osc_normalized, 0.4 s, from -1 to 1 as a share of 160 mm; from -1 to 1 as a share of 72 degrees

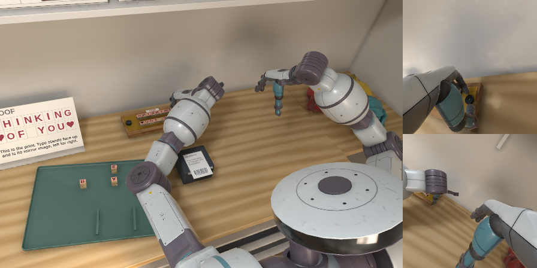R 720 -282 245, 0 0 -100, 100 0 0, 119, tips 21 -14 152, 30 130 154, 6 130 155. L 953 -28 30, 6 4 -100, -81 -58 -7, 19, tips 25 -31 133, 25 -85 135, 8 -54 93. Base. Camera -13 418 1018, 60 -35 -72, -39 -91 12

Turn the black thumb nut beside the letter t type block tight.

[0.000, 0.000, 0.000, 0.000, 0.000, 0.000, -1.00, 0.000, 0.000, 0.000, 0.000, 0.000, 0.000, 0.000, 0.000, 0.000, 0.001, 0.001, -0.013, 0.000, 0.000, 0.000, 0.82, 0.000, -0.040, 0.000, 0.007, 0.041, 0.000, 0.000, 0.000, 0.000, 0.000, 0.000, 0.000]
